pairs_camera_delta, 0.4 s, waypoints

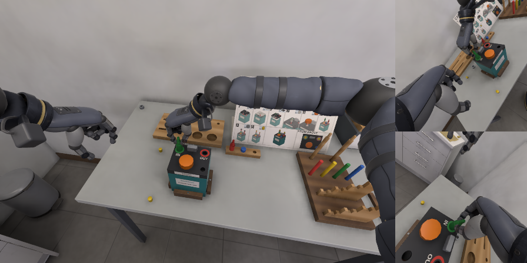R -62 31 561, -4 70 71, -98 -16 9, 1, tips 15 36 125, 16 58 126, 7 45 63, -10 42 56, -22 42 51. L -236 38 422, 0 70 72, -57 59 -57, 28, tips 15 -17 124, 15 -77 125, 7 -44 74, -10 -40 66, -21 -39 59. Base. Head -6 46. Camera 621, 0 -70 -72

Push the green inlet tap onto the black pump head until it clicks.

R: position x=+0 y=+3 z=+3 rotation rx=-0.1 ry=+0.0 rz=-0.1 grip=-1 thumb thumb_x=+4 thumb_y=+29 thumb_z=-13 index index_x=+6 index_y=-28 index_z=-14 middle middle_x=+0 middle_y=-1 middle_z=+0 ring ring_x=+0 ring_y=+0 ring_z=+0 little little_x=+1 little_y=+0 little_z=+0 | L: position x=+0 y=+0 z=+0 grip=+1 thumb thumb_x=+0 thumb_y=+0 thumb_z=+0 middle middle_x=+0 middle_y=-1 middle_z=-1 ring ring_x=+0 ring_y=+0 ring_z=+0 little little_x=+0 little_y=+0 little_z=+0 | base forward=+0 left=+0 turn_left=+0.0 | head pan=-0.2 tilt=+0.0
